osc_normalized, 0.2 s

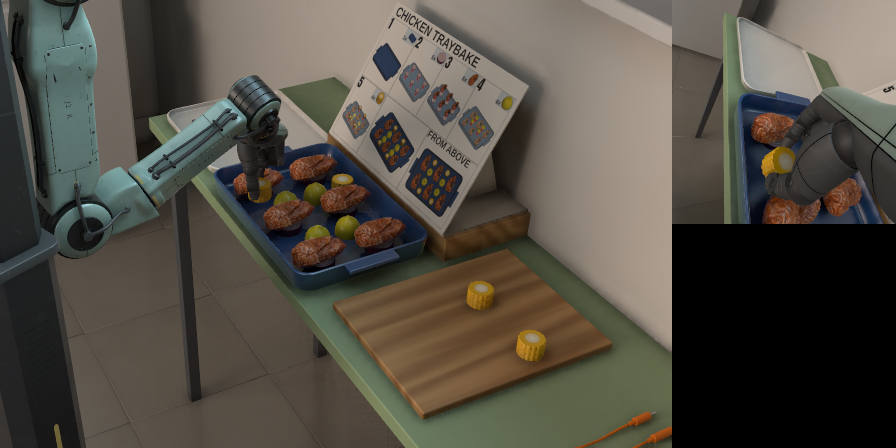R 455 10 930, 0 0 -100, 82 57 0, 21, tips 19 29 149, 20 84 150, 8 54 76, -14 51 68. Base. Camera -662 -1079 1900, 64 52 -56, 64 -77 2

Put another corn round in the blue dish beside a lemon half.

[-0.003, 0.003, -0.131, 0.000, 0.000, 0.000, 0.90, 0.000, 0.000, 0.000, 0.000, 0.000, 0.000, 0.000, 0.000, 0.000, 0.000, 0.000, 0.000, 0.000, 0.000, 0.000]
